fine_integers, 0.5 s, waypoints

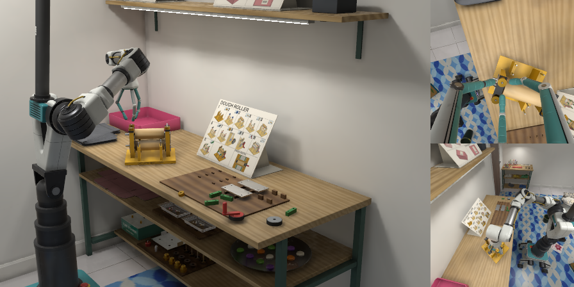R 532 267 1001, 0 0 -100, 73 -68 0, 38, tips 0 -25 200, 22 12 200, -22 13 200. Base. Camera -722 -2021 1663, 58 76 -29, 79 -61 -1
53227,26651,100124,-28800,-12524,12,3802,0,-2497,19972,2220,1233,19963,-2233,1308,19953,0,0,0

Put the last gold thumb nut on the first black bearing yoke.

53256,26565,100687,-28787,-12556,66,3811,0,-2490,19976,2224,1247,19957,-2231,1294,19951,-9,6,1
